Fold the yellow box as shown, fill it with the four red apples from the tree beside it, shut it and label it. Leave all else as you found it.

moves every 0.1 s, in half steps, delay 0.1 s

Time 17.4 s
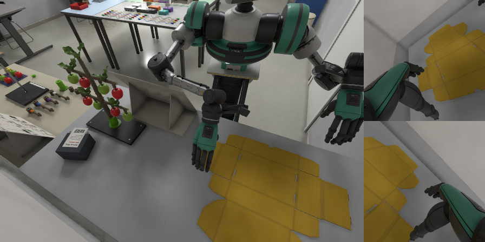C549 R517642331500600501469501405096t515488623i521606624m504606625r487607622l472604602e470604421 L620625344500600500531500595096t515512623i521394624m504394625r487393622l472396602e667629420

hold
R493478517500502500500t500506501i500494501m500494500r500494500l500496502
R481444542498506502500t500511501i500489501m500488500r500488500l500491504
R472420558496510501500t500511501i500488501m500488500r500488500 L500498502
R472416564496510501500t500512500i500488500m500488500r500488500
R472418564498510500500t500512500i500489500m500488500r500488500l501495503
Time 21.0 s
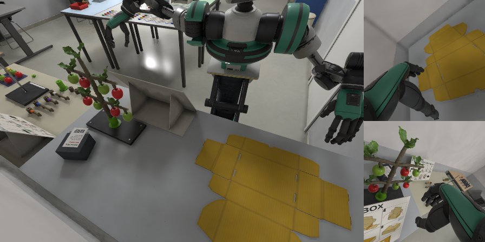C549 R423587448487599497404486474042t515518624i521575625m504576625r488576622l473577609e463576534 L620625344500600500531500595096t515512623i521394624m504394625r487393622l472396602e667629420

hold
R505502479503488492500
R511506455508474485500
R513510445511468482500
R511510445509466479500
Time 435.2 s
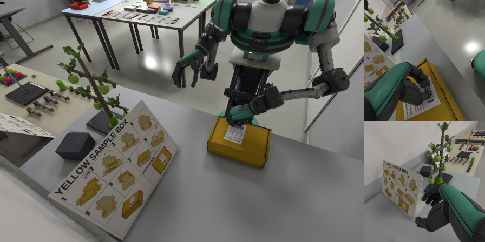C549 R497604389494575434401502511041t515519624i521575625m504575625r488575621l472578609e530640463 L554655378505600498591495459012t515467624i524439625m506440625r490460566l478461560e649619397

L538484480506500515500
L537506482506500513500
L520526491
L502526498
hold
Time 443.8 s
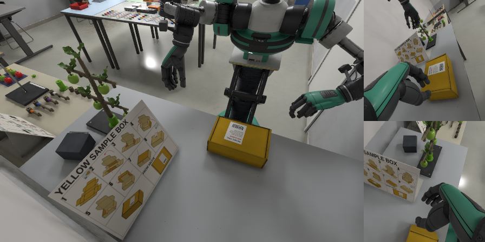C549 R489597379522580444422548539041t515519624i521575625m504575625r488575621l472578609e483561478 L601625361474596502596526494012t515467624i524439625m507439625r490460566l478461560e695609410

hold
hold
B501499500
B506496502
R498500500 B513490506
B521484509
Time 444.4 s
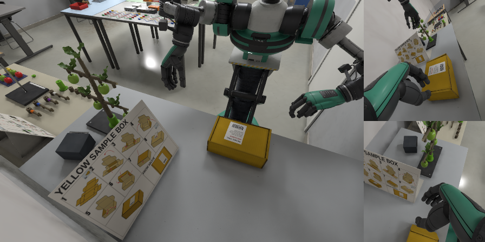C549 R489596378522580444421548538041t515519624i521575625m504575625r488575621l472578609e482561477 L600625360473596502596527494012t515467624i524439625m507439625r490460566l478461560e694609409

B527478511
B532475512
B535473514
B536472514
B535473514
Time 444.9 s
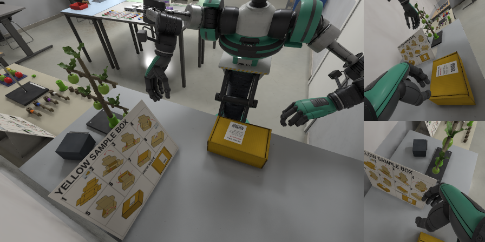C549 R475597363525580445420549535041t515519624i521575625m504575625r488575621l472578609e466561463 L588625350474596501596526498012t515467624i524439625m507439625r490460566l478461560e681609404

B533475513
B528478512
B522483509
B514489506
B507495502
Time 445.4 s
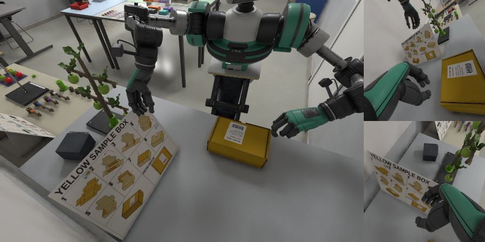C549 R464598348527580446418549531041t515519624i521575625m504575625r488575621l472578609e450561447 L577625340474597500597526502012t515467624i524439625m507439625r490460566l478461560e667609398

hold
hold
hold
hold
R455504489
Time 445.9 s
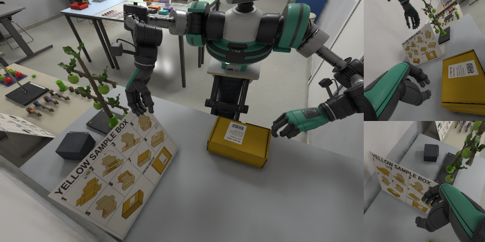C549 R464597347527580446418548531041t515519624i521575625m504575625r488575621l472578609e448560445 L577625339474596499596526502012t515467624i524439625m507439625r490460566l478461560e665609397

R414506480500502500500
R398508478
R398506478
R396506477500502502500e506506485
R399508476e512504476
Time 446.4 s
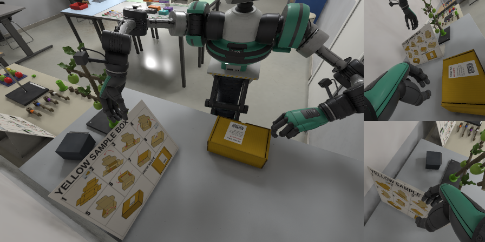C549 R441599342527580446419549532041t515519624i521575625m504575625r488575621l472578609e448563444 L577625339474596499596526502012t515467624i524439625m507439625r490460566l478461560e665609397

R403518470e520506465
R418532467500502500500e526516451
R464546470
R509558479
R529552486
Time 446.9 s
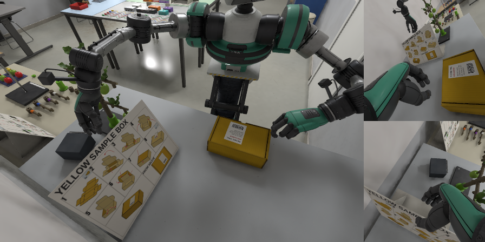C549 R423607335527580446419549533041t515519624i521575625m504575625r488575621l472578609e452567435 L577625339474596500596526503012t515467624i524439625m507439625r490460566l478461560e665610397

R528546492
R523540494
R519534493
R511522496
R504508499
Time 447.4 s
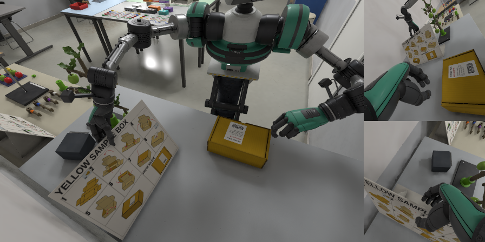C549 R430619332526580446419549533041t515519624i521575625m504575625r488575621l472578609e452572434 L577625339474596500596526502012t515467624i524439625m507439625r490460566l478461560e665610396

hold
hold
Rt500505500i500495500m500495500r500495500l500494500
hold
Rm500495500l500494500
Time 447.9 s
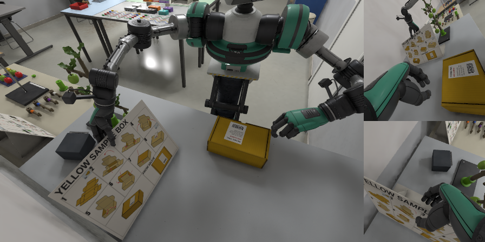C549 R430619332526580446419549533037t515521624i521573625m504573625r488573621l472575609e452572434 L577625339474596499596526502012t515467624i524439625m507439625r490460566l478461560e665610396

Rt500504500i500495500m500495500r500496500l500495500
Rt500504500m500495500r500496500l500495500
Rt500504500i500495500m500495500r500496500l501495500
Rt500504500i500495500m500495500r500496500l501495500
Rt500504500i500495500m500495500r499496500l500495500
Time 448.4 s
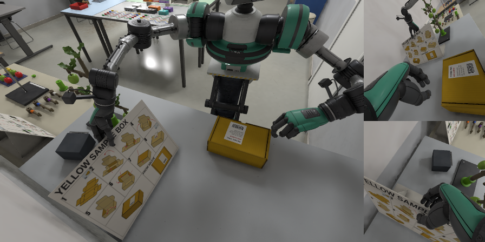C549 R430619332526580446419549533022t515527624i521565625m504564625r488566621l473566609e452572434 L577625339474596500596526502012t515467624i524439625m507439625r490460566l478461560e665610396

Rt500504500i500495500m500495500r499496500l500496500
Rt500504500i500495500m500495500r500496500l500496500
Rt500504500i500495500m500495500r500495500l500495500
Rt500505500i500495500m500495500r500495500
Rt500505500i500495500m500495500r500495500l500495500
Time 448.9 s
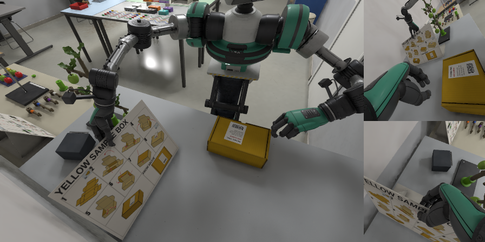C549 R430619332526580446419549533011t515532625i521558625m504557625r487560621l472559609e452572434 L577625339474596500596526502012t515467624i524439625m507439625r490460566l478461560e665610396

Rt499500500i500495500m500495500r500495500l500495500
Rt500499500i500495500m500495500r500495500l500495500
Rt500507498i500498499m500499499r500493500l500496500
Rt502521493i500492496m500497498
Rt504535484i499486492m500494496
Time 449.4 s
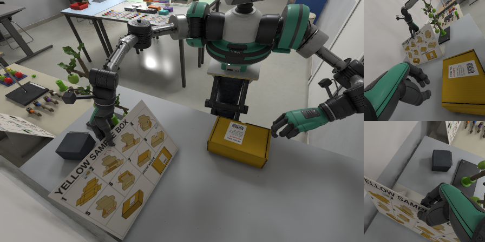C549 R430619332526580446419549533002t515534624i521552625m504551625r487552622l472552609e452572434 L577625339474596500596526502012t515467624i524439625m507439625r490460566l478461560e665610396

Rt506540476i498480489m501491494
Rt505538478r501493497
Ri498478488m501489494l500499500
R500498500
R500494500i498479489r502493497
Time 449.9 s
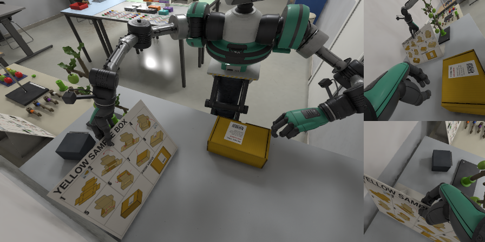C549 R430619332526580446419549533000t516540623i521552624m506551624r487549622l472551609e452572434 L577625339474596500596526502012t515467624i524439625m507439625r490460566l478461560e665610396

R513492510
R539492533500498500500
R559494550e469484554
R562496554i499477488
R560496556500496498500
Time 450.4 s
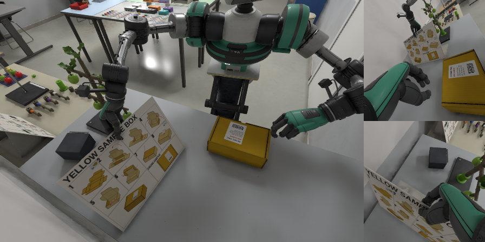C549 R438618339526580446419548532000t516540623i520552625m507551624r488548621l472551609e448570441 L577625339474596500596526502012t515467624i524439625m507439625r490460566l478461560e665610397

R557500560
R555498559500494498500
R553498561500494498500
R550496565500492498500
R544496568500488498500
